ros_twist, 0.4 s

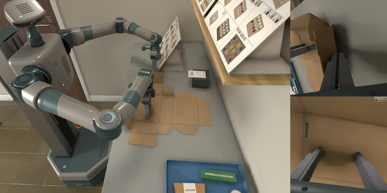R 609 -108 15, 2 0 -100, 13 99 0, 79. L 644 138 79, -9 -65 -76, 12 75 -65, 3. Base. Camera 644 -861 845, -5 72 -69, 100 2 -5

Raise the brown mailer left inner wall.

right_twist: {linear: {x: 0.000, y: 0.000, z: 0.000}, angular: {x: 0.00, y: 0.00, z: 0.00}}
right_gripper: {position: 0.079}
left_twist: {linear: {x: -0.017, y: -0.107, z: 0.014}, angular: {x: -0.01, y: 0.00, z: 0.01}}
left_gripper: {position: 0.050}
cmd_vel: {linear: {x: 0.000, y: 0.000}, angular: {z: 0.000}}
